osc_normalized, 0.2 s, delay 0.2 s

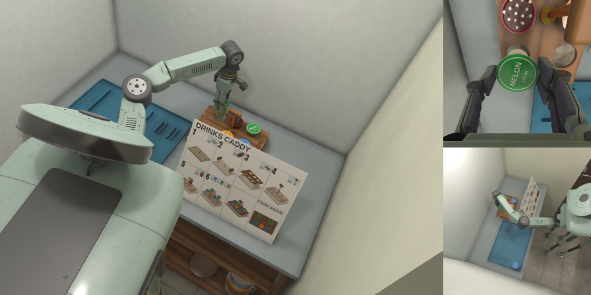R 828 -122 149, 0 0 -100, -99 17 0, 58. Base. Camera -225 -311 1219, 61 9 -79, 30 -94 13

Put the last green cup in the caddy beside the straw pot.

[0.000, -0.001, -0.146, 0.000, 0.000, 0.000, 0.06, 0.000, 0.000, 0.000]
